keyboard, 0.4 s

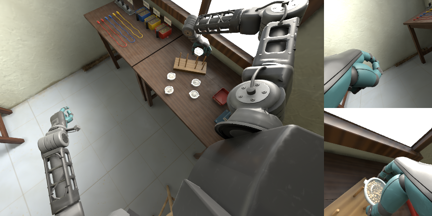R 246 610 637, -1 100 0, 99 1 13, 50, tips 17 12 124, 21 78 126, 4 77 125, -13 104 120. L -503 640 188, -12 95 30, 62 31 -73, 0, tips 33 -78 95, 29 -110 122, 6 -40 64, -10 -38 59. Base. Camera 767, 0 93 36, 100 0 0

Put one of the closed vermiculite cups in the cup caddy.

R> d31 f14 s4 e12 x2
